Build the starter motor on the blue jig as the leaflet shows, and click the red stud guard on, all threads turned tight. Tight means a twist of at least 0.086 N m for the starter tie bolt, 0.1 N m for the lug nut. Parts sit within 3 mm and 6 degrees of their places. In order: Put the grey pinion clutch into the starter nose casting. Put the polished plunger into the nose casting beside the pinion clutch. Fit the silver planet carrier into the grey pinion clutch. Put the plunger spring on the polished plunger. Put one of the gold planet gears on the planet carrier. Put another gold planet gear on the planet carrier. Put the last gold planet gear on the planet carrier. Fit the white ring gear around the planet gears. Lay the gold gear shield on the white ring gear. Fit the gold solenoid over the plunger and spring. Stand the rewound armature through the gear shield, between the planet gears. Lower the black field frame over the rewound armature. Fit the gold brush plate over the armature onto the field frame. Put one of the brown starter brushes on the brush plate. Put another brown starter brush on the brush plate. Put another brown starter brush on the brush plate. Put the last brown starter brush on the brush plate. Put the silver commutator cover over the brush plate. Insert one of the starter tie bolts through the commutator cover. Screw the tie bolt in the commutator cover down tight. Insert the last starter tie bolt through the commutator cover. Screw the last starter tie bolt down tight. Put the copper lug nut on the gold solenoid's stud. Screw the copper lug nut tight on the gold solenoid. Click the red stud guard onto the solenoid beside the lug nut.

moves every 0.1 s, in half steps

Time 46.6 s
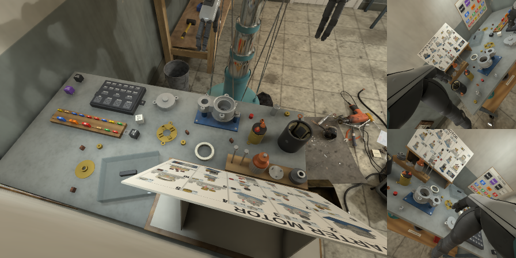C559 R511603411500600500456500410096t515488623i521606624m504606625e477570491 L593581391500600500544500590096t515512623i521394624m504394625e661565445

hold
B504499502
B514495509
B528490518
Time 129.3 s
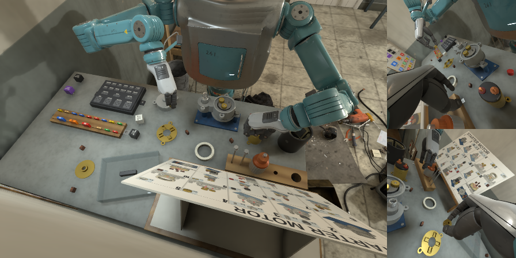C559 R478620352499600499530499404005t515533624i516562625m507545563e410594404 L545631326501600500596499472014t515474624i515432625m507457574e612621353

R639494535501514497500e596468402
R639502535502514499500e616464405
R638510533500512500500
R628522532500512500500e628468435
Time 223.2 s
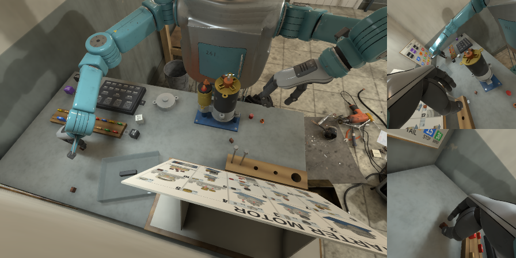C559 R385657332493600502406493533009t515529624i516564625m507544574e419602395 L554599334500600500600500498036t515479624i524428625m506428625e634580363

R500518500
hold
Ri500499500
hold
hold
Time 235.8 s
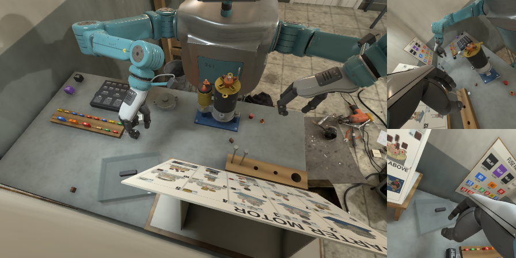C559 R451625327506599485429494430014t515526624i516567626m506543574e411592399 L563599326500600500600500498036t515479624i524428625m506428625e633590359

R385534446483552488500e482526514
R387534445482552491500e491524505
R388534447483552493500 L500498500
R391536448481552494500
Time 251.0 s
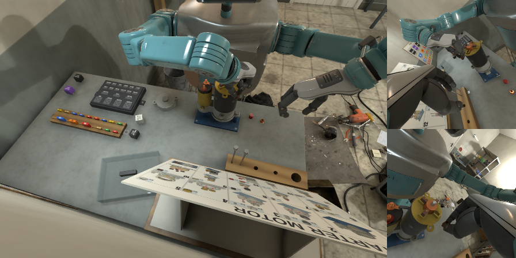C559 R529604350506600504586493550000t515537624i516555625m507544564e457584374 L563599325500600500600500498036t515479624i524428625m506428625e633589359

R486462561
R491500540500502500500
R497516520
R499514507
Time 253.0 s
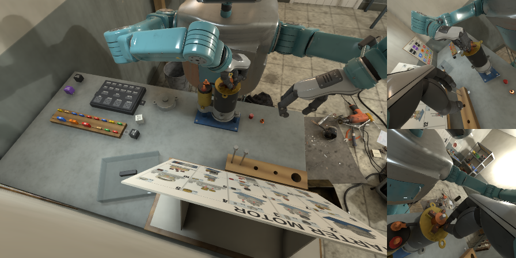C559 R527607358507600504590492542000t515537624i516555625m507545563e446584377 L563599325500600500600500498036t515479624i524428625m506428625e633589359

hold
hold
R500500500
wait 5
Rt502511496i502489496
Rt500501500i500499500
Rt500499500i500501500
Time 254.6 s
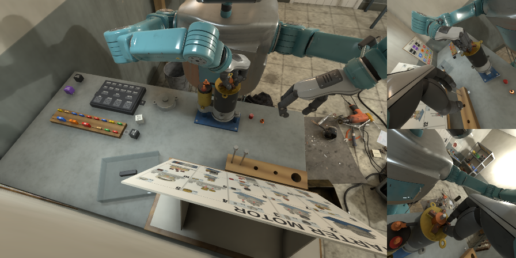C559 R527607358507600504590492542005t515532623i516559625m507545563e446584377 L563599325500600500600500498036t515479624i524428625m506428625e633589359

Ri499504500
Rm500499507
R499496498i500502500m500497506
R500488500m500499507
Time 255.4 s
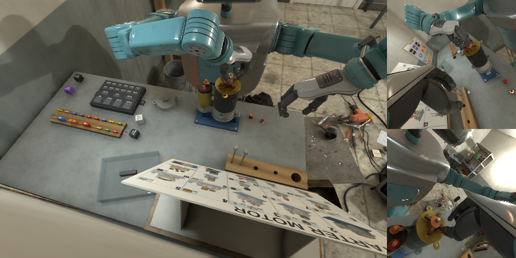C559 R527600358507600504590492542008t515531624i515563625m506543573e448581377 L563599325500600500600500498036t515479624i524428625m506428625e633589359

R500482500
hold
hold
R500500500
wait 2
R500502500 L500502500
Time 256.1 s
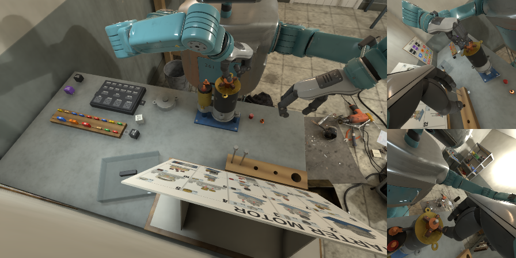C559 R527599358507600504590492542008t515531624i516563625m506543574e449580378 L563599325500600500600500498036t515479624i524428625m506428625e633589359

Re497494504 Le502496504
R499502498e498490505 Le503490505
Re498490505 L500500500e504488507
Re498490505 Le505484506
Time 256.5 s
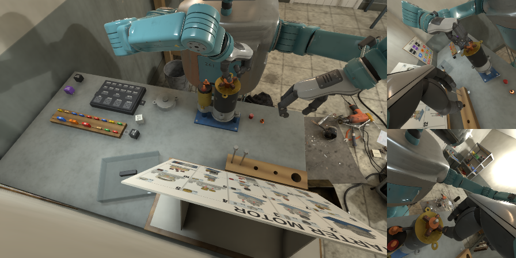C559 R527599358507600504590492542008t515531624i516563625m506543574e449578378 L563599325500600500600500498036t515479624i524428625m506428625e634588360

Re497486508 Le506482508
R500502500e498482510 L499502498e505476511
Re497486508 Le505478515
Re498484510 Le507474514
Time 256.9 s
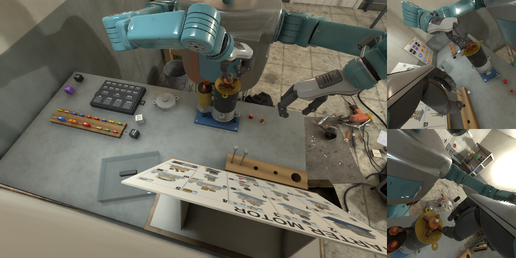C559 R527599358507600504590492542008t515531624i516563625m506543574e448575380 L563599325500600500600500498036t515479624i524428625m506428625e635583362

Re498480510 Le505474515
Re499480512 Le506472512
Re501480511 Le505472513
Re501476511 L500500500e505468515
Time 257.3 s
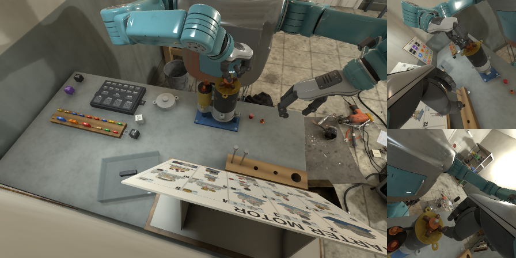C559 R527599358507600504590492542008t515531624i516563625m506543574e448571382 L563600325500600500600500498036t515479624i524428625m506428625e636578365

Re501480511 Le505472513
Re501482511 Le504472512
Re502476513 Le504468512
Re502476513 Le502466513
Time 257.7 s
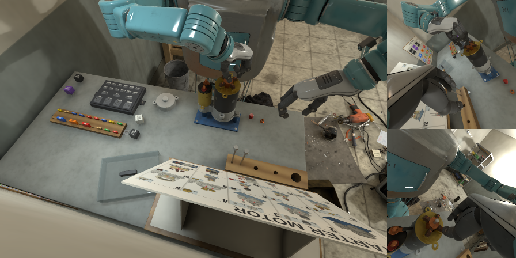C559 R527599358507600504590492542008t515531624i516563625m506543574e449566385 L563600325500600500600500498036t515479624i524428625m506428625e637571368

R500500500e504476512 L500500500e502466513
Re503478510 Le501470511
Re502482508 L500500500e502476508
R500500500e501486506 L500500500e501482506
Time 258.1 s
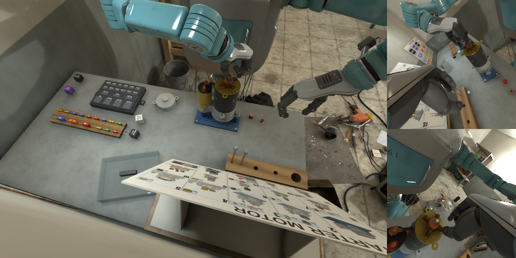C559 R527599358507600504590492542008t515531624i516563625m506543574e449562387 L563600325500600500600500498036t515479624i524428625m506428625e637565370

Re503488505 Le500484504
R500496500e503490505 Le500486504
Re502492504 L501496502
hold
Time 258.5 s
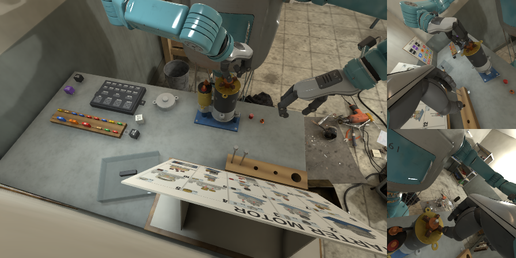C559 R527599358507600504590492542008t515531624i516563625m506543574e450560387 L563600325500600500600500498036t515479624i524428625m506428625e637562370

L500500500
hold
hold
hold
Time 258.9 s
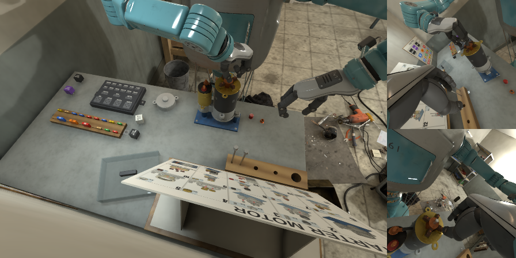C559 R527599358507600504590492542008t515531624i516563625m506543574e450560387 L563599325500600500600500498036t515479624i524428625m506428625e637562370

hold
R491480505t501496500i500504500
R479466511498498501500t501490500i500509500
R447478524498496501500t500489500i499510500
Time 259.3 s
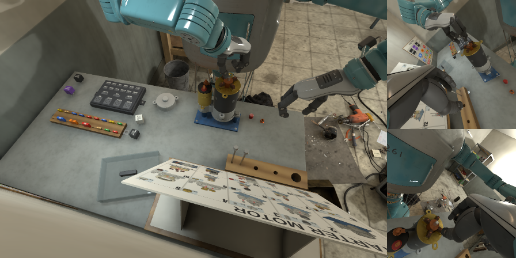C559 R524595359506600503590493543016t515525624i516569625m506543574e448558388 L563599325500600500600500498036t515479624i524428625m506428625e637562370

R418506537498494501500e421502534
R395534544499494503500e405518543
R390556549499494503500i500501500e404528553
R391572551499492503500e409538559
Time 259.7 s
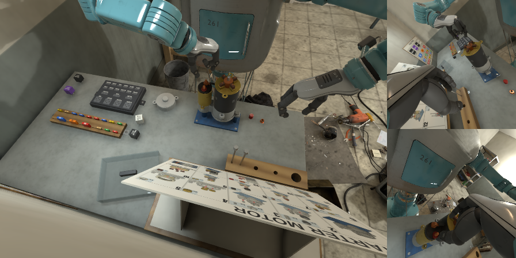C559 R503603368505600502588494547024t515519624i515574625m506543574e430561397 L563599325500600500600500498036t515479624i524428625m506428625e637562370

R395576549499492503500e418538564
R396582546499494503500e428540566
R399586544499494503500e436540568
R403590543500492504500e445538568
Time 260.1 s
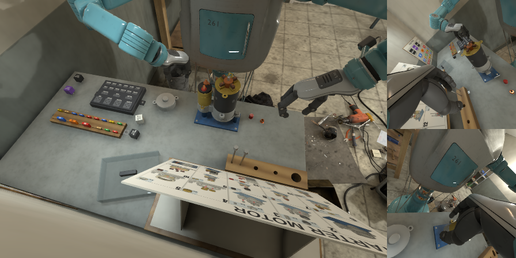C559 R484618377504600501586496550024t515519624i515574625m506543574e414570411 L563600325500600500600500498036t515479624i524428625m506428625e637562371

R409592542500492504500e455536566
R421588535499494503500e467532555
R436580528499494503500e477526543
R457564517499496503500
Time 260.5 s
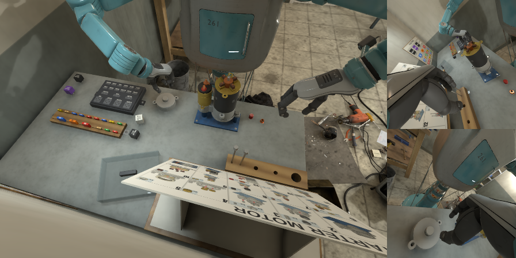C559 R466638385502600501584498555024t515519624i515574625m506543574e406577423 L563599325500600500600500498036t515479624i524428625m506428625e637562371

R476546510499498503500
R491524505
R498508501
hold
R500500500
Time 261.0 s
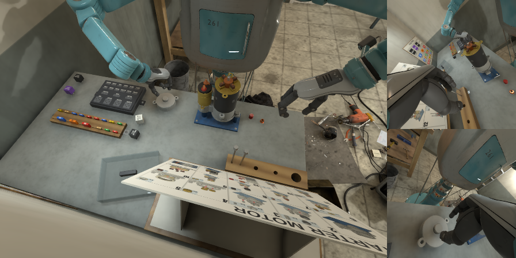C559 R464643386501600500583499555024t515519624i515574625m506543574e406579425 L563599325500600500600500498036t515479624i524428625m506428625e637562370

hold
R500504500
R500510500
R500520500
R500530500500498500500
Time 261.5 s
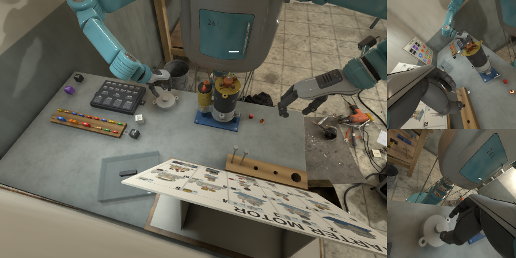C559 R464645386501600500583499555024t515519624i515574625m506543574e406580425 L563599325500600500600500498036t515479624i524428625m506428625e637562370

R500536500t501501500i500499500
R500536500t501506499i501494499
R500532500t500502500i500498500
R501524502t500503500i500497500
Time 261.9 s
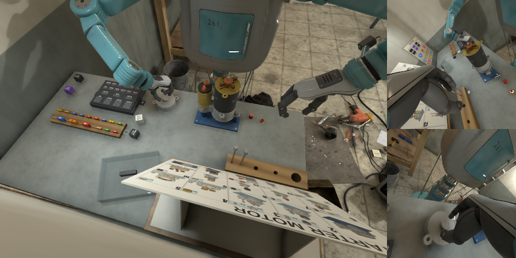C559 R464652386501600501583499556019t515522623i516571625m506543574e407583424 L563599325500600500600500498036t515479624i524428625m506428625e637562370

R500514500t501510499i501490498m500500498
Rt500499500i499500500m500500501
Rt500506499i500493499m500500499
Rt499496501i499505501m500501502
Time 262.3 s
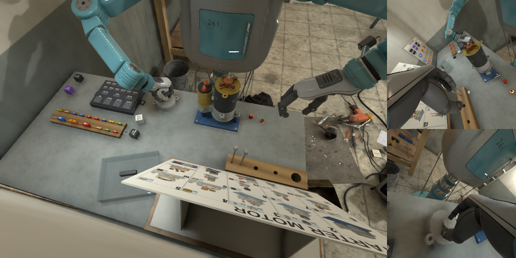C559 R464654386501600500583499556013t516526623i516566625m506543573e407584424 L563599325500600500600500498036t515479624i524428625m506428625e637562370

Ri499503501
Rt500500501i500500501
Rt501509498i501489498m500500498
Rt500502500i500497500m501500500
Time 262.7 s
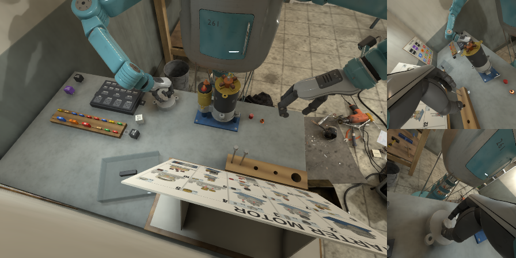C559 R464654386501600500583499556013t515527624i516566625m506544574e407584424 L563599325500600500600500498036t515479624i524428625m506428625e637562370

Rt500501500i500498500
Rt500505499i500494499m500499500
Rt501514497i502486496m500500497
Rt502519495i503482494
Rt501518495m500500497
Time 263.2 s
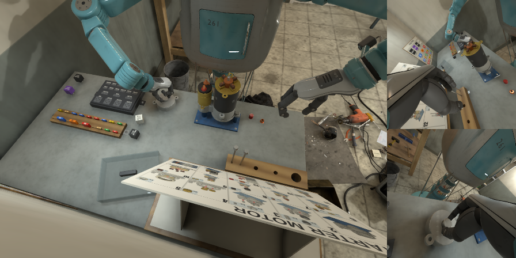C559 R464654386501600500583499556010t516529624i516564625m507544571e407584424 L563599325500600500600500498036t515479624i524428625m506428625e637562370

R500496500t501519495i502482494m500500497
R500484500500504500500m500500497
R502468499500510500500m500500497
R506444499500526500500t502518494m500500497e483470520
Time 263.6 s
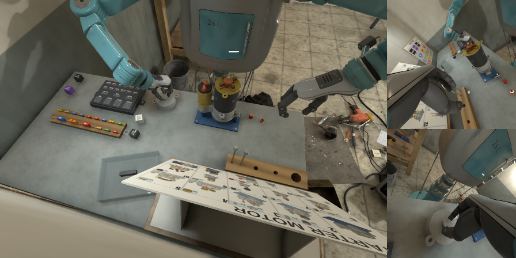C559 R464649386501600500586499552009t515529624i515563625m507544568e407583425 L563599325500600500600500498036t515479624i524428625m506428625e637562370

R512424496500540500500e478462531
R521410492500552500500t501512496i502488496m500500497e479460533
R532406488501558497500m500500497e483460529
R540410486501558497500t499494504i499507504m499500509
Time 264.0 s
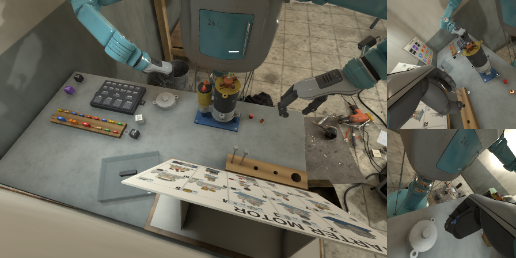C559 R469631384501600500599499516000t516541621i517552622m507544564e402575431 L563599325500600500600500498036t515479624i524428625m506428625e637562370

R529442490502538499500t499496503i499506503
R512478496500516500500t499498503i499503503
Rt500503501i500498501
Rt500505500i500496500
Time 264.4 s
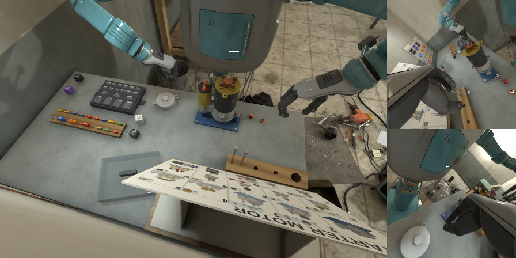C559 R472626383501600499600499504000t515539625i516556626m506544574e402572432 L563599325500600500600500498036t515479624i524428625m506428625e637562370

R500500500t500502500
Rt500492500i499507500
Rt500486500i499513500
Rt500484500i499516500
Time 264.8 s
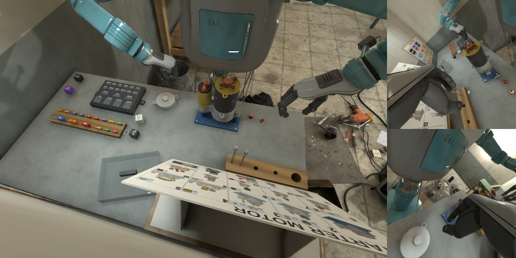C559 R472626383501600500600499504007t515531625i516562625m506544575e402572432 L563599325500600500600500498036t515479624i524428625m506428625e637562370

hold
hold
hold
hold
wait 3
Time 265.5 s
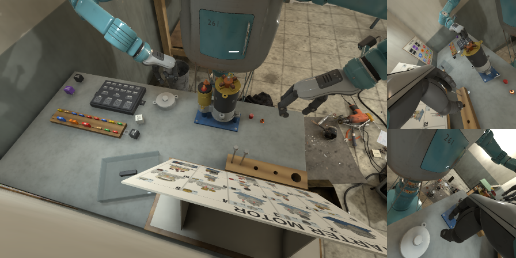C559 R472626383501600500600499505019t515523625i515571626m506544575e402572432 L563599325500600500600500498036t515479624i524428625m506428625e637562370

R493512504500496500500t500496500i500504500
R482528509500490500500
R471550514500482500500i500503500
R463568516500478500500
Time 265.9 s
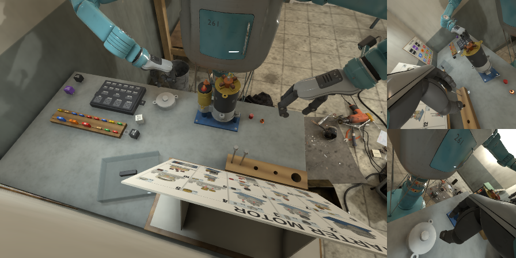C559 R469631385501600500599499511024t515520625i515574626m506544575e401574434 L563599325500600500600500498036t515479624i524428625m506428625e637562370

R467566514500478500500
R478552509501482502500
R491530505501490502500
R496512502
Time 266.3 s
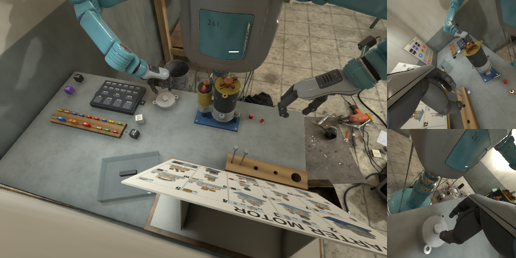C559 R464642387501600500597499524025t515519625i515574626m506544575e402578434 L563599325500600500600500498036t515479624i524428625m506428625e637562370

hold
R500500500
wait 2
R500508500
R500516500
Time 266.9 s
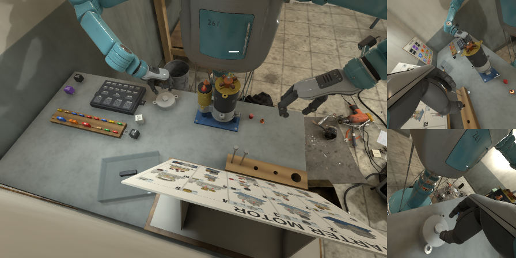C559 R464644387501600500597499524025t515519625i515574626m506544575e402579434 L563599325500600500600500498036t515479624i524428625m506428625e637562370

R500528500
R502534499t500504500i499497500e504508494
R500538500t501505499i500497499e504508494
R500534500t501511498i501491498m500500498
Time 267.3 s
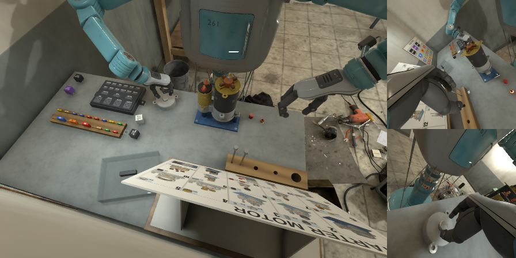C559 R464651387501600500597499524020t515523624i515572625m506544574e402581433 L563599325500600500600500498036t515479624i524428625m506428625e637562370

R500528500t500503500i500498500m501500500
R500520500t500507499i500493499m500500498
Rt499496501i499502501m500500501
hold
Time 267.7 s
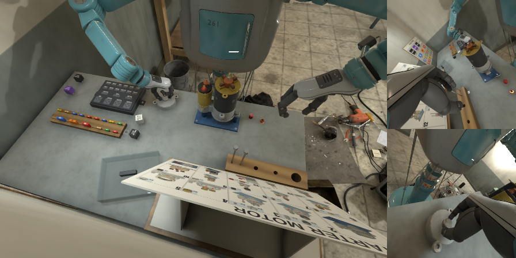C559 R464654387501600500597499524013t515528624i515567625m506544573e403583432 L563599325500600500600500498036t515479624i524428625m506428625e637562370

Rt500495501
Rt500496500
hold
Rt500506500i500495500
Rt500506500
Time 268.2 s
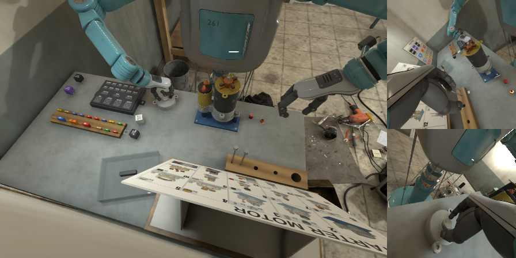C559 R464654387501600500597499524019t515522624i515570625m506543574e403582432 L563599325500600500600500498036t515479624i524428625m506428625e637562370

Ri500495500
Rt500505500i500494500
Rt500500499i500497500
Rt500508498i501492498m500500499
R500502500t502517495i503484494m500500497
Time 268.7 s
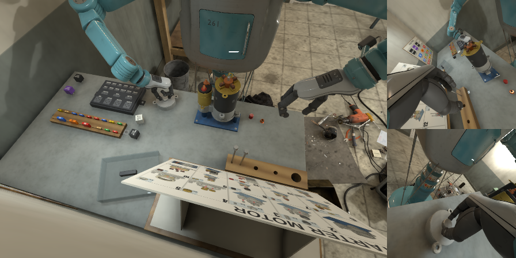C559 R464654387501600500597499524011t515528624i515564626m506544574e403582432 L563599325500600500600500498036t515479624i524428625m506428625e637562370

Rt502524492i504478491
R500500500m500500497
Rt502524492i503479492m500500497
R500490500m500500497
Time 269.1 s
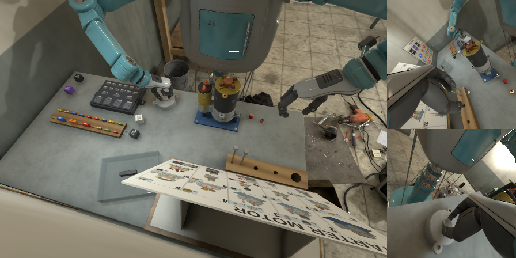C559 R464654387501600500597499524009t515529624i515563625m506544570e403583432 L563599325500600500600500498036t515479624i524428625m506428625e637562370

R502474499499506498500m500500497
R511452495499518498500
R522428491500536500500m500500497
R536408486500548500500
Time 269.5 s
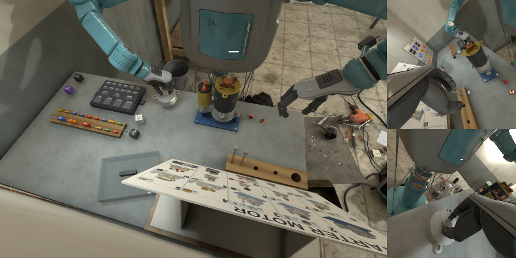C559 R467643386501600500600499506010t515529624i515563625m506544566e401579435 L563599325500600500600500498036t515479624i524428625m506428625e637562370

R547398483500558500500m500500497e489454514
R554394479500562500500
R556394478502564499500
R559396479501564497500m500501498
